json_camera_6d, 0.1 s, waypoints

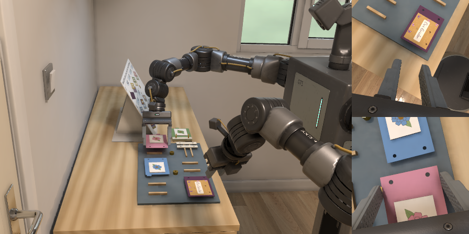R -74 99 1380, 1 99 -11, -99 0 -10, 84. L 110 155 994, -26 56 79, 91 -12 39, 28. Base. Camera 1483, 4 -93 -37
{"right": {"position": [-0.074, 0.099, 1.380], "rotation": [0.101, -0.107, -0.989, -0.995, -0.004, -0.101], "gripper": 0.084}, "left": {"position": [0.110, 0.155, 0.994], "rotation": [-0.313, -0.820, 0.480, 0.914, -0.122, 0.387], "gripper": 0.028}, "base": [0.000, 0.000, 0.000]}

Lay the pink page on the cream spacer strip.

{"right": {"position": [-0.033, 0.066, 1.450], "rotation": [0.094, -0.112, -0.989, -0.996, -0.003, -0.094], "gripper": 0.079}, "left": {"position": [0.110, 0.154, 0.995], "rotation": [-0.314, -0.820, 0.479, 0.913, -0.123, 0.388], "gripper": 0.028}, "base": [-0.001, 0.000, 0.001]}
